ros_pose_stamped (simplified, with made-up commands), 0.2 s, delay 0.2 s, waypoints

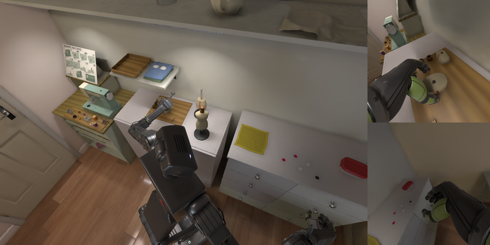R 403 -459 339, 70 42 -58, 51 -86 -1, 27, tips 15 26 124, 21 68 126, 4 68 125, -12 68 121, -28 71 110. L 329 651 75, 33 15 -93, 40 -92 -1, 77, tips 15 -2 125, 24 -93 125, 6 -94 125, -10 -40 66, -21 -39 59. Base. Camera -50 -282 1147, 30 53 -80, 82 -57 -7
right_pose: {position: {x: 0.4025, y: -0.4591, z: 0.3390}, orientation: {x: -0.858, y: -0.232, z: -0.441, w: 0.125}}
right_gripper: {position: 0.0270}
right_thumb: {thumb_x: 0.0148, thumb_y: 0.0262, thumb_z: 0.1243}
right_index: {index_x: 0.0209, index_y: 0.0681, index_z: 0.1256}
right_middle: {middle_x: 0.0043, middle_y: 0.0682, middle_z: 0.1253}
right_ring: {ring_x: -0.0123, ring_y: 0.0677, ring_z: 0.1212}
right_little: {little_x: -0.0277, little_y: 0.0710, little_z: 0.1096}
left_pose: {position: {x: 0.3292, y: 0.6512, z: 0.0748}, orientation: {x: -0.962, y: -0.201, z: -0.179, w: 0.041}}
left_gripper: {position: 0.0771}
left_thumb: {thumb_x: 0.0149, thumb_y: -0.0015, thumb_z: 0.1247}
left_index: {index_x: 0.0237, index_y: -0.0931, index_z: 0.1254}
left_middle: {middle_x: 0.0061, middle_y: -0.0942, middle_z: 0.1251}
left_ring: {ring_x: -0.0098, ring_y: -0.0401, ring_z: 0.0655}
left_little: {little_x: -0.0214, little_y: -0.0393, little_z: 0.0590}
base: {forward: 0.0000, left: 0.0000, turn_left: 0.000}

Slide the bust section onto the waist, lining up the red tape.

right_pose: {position: {x: 0.4027, y: -0.4592, z: 0.3389}, orientation: {x: -0.857, y: -0.232, z: -0.445, w: 0.122}}
right_gripper: {position: 0.0274}
right_index: {index_x: 0.0208, index_y: 0.0687, index_z: 0.1255}
right_middle: {middle_x: 0.0034, middle_y: 0.0683, middle_z: 0.1254}
right_ring: {ring_x: -0.0122, ring_y: 0.0680, ring_z: 0.1210}
right_little: {little_x: -0.0275, little_y: 0.0714, little_z: 0.1096}
left_pose: {position: {x: 0.3364, y: 0.6552, z: 0.0531}, orientation: {x: -0.965, y: -0.188, z: -0.178, w: 0.038}}
left_gripper: {position: 0.0789}
left_thumb: {thumb_x: 0.0150, thumb_y: 0.0001, thumb_z: 0.1244}
left_index: {index_x: 0.0237, index_y: -0.0934, index_z: 0.1254}
left_middle: {middle_x: 0.0061, middle_y: -0.0940, middle_z: 0.1251}
left_ring: {ring_x: -0.0098, ring_y: -0.0401, ring_z: 0.0665}
left_little: {little_x: -0.0206, little_y: -0.0393, little_z: 0.0594}
base: {forward: 0.0001, left: -0.0006, turn_left: -0.001}
